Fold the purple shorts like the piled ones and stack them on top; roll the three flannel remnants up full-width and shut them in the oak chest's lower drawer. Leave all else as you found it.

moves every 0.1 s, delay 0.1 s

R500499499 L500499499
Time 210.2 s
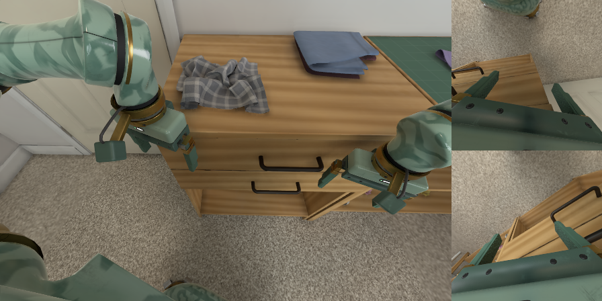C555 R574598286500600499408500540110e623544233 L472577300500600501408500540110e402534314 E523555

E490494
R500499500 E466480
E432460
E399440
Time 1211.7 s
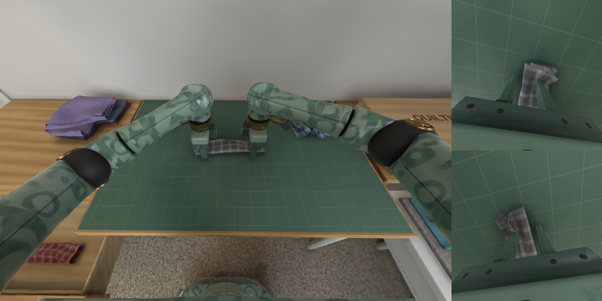C551 R525620344500600501499501400037e584559301 L484619344500600501500499600038e429574297 E500552

R501503499500500500492 L500505499499500500491
hold
hold
hold
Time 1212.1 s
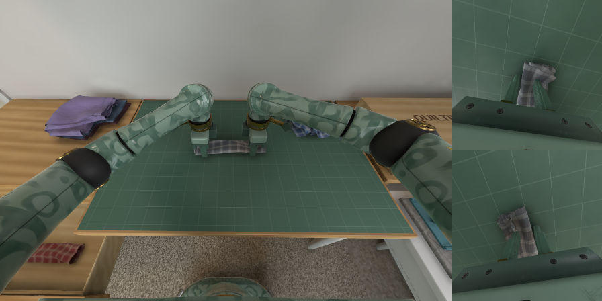C551 R525620344500600502499502400030e584559300 L484619344500600502500498600029e429574297 E500552

R501503499498500500491 L500505498498500500492
hold
L500505497498500500497
hold
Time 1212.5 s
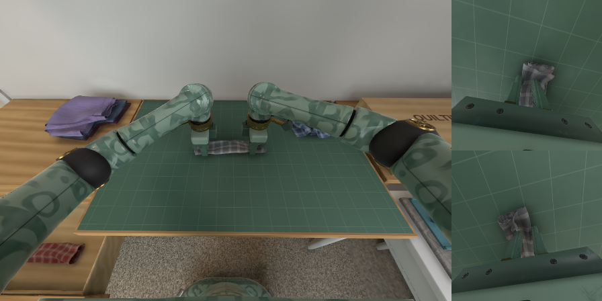C551 R526620344499600501499501400021e584559300 L484619344500600501500499600019e429574297 E500552

R500503498499500499490 L500505498499500500493
hold
hold
R501503500499500500489 L500505498498500500493
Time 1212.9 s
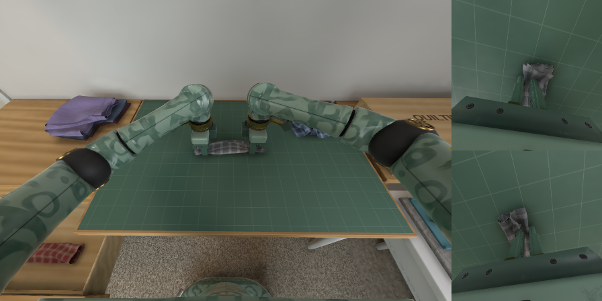C551 R525620344500600501499501400012e584559301 L484619344500600502500498600014e429574297 E500552

L500505498498500500493
R500505499
L499504500
hold
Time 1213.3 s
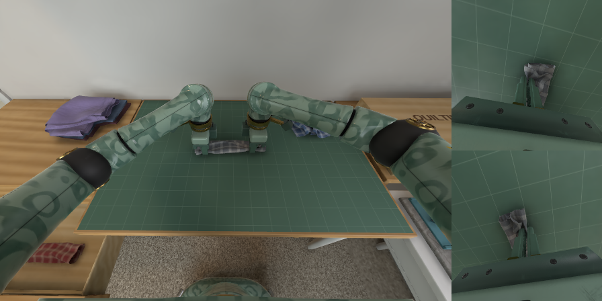C551 R526620344500600501499501400005e584559301 L484619343500600500500500600004e429574297 E500552

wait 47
R500498498 L499497499
R500490497 L499490498
R500485497 L499484498500500500495
R499481497 L500481497
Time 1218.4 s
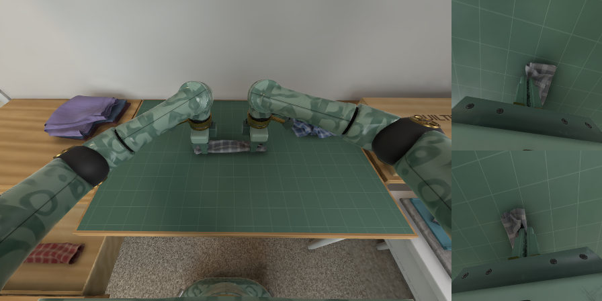C551 R526617343500600500499500400004e585558300 L484617342500600500500500600003e428573297 E500552

R500481497 L500481497
R500483497 L499484497
R500489498 L500490498e499497502
L500496499e501501500
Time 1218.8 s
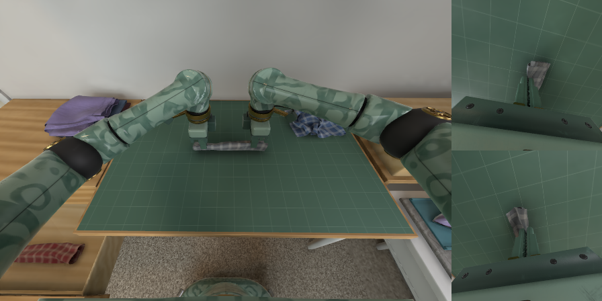C551 R526610342500600500499500400004e586554301 L483609342500600500500500600002e427569299 E500552

hold
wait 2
L500500499
hold
R500502499 L500502499
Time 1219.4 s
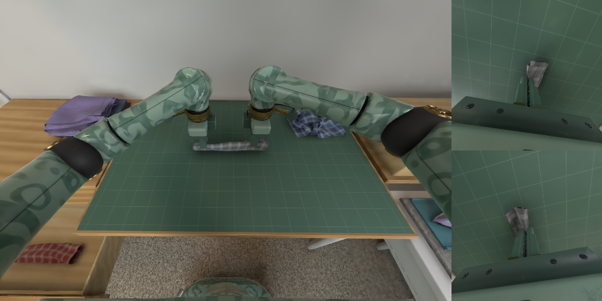C551 R526609342500600500499500400004e586553301 L484609342500600500500500600002e427569299 E500552

R500507500 L500506498
R500511500 L500509498
R500512500 L500510498
R500512500 L500510498
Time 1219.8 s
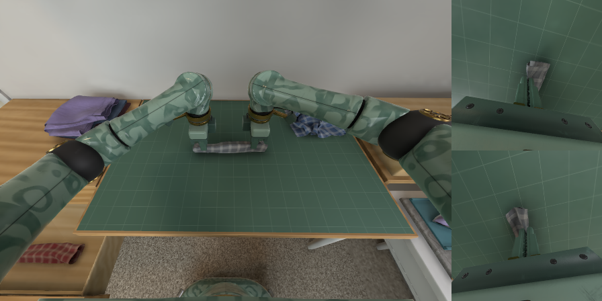C551 R526613342500600500499500400004e586554301 L484612341500600500500500600002e427570298 E500552

R500512500 L500510497
R500510500 L500509497
hold
hold
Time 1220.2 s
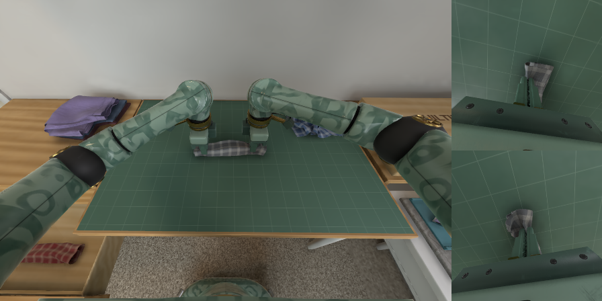C551 R526617343500600500499500400004e585557300 L484616340500600500500500600002e427573297 E500552

hold
L500500499500500500510
L500500498500500500516
L500499497
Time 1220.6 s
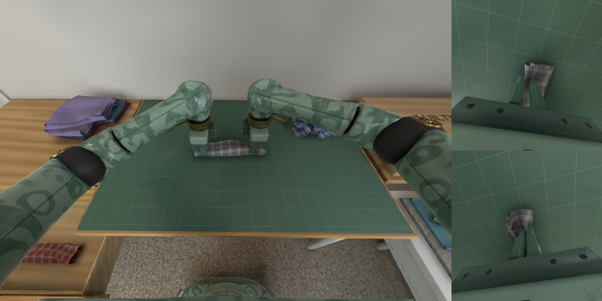C551 R526617343500600500499500400004e585557300 L484616340500600500500500600018e427573297 E500552

L500498497500500500506
L500495499
L500492501500500500506
L500490502
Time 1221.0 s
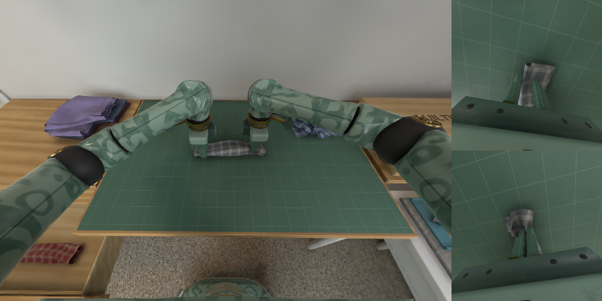C551 R526617343500600500499500400004e585557300 L483615340500600500500500600030e426573297 E500552

L500489503500500500514
L500491508
L501494512
L501497509
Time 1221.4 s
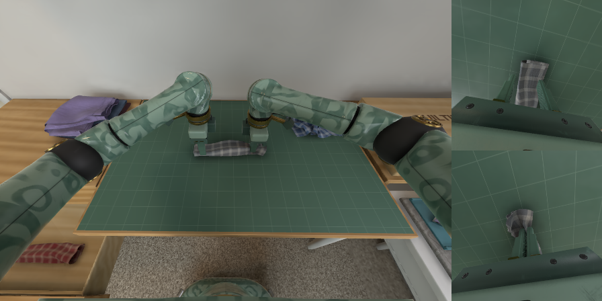C551 R526617343500600500499500400004e585557300 L484611342500600500500500600044e427570299 E500552

hold
R500500500
hold
L500500500501500500503
L500504498503500500500
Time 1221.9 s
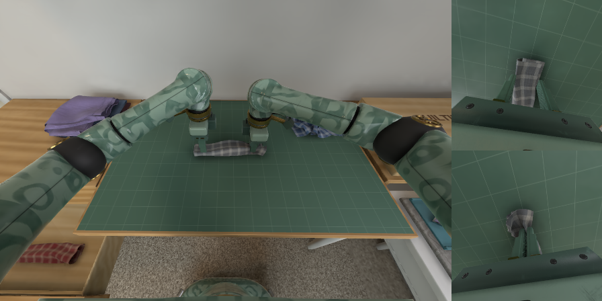C551 R526617343500600500499500400004e585557300 L484610344500600500500500600044e428569299 E500552

L500507495505500500500
L500509493507500500500
L499509494507500500500
L500511496504500500500e497514492
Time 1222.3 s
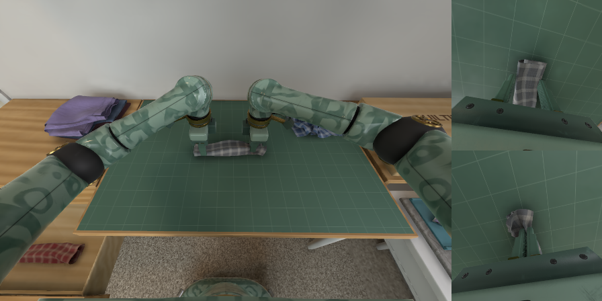C551 R526617343500600500499500400004e585557300 L484613342500600507500493600047e426572297 E500552

L500512498
L500513499
L500512500
L500508500
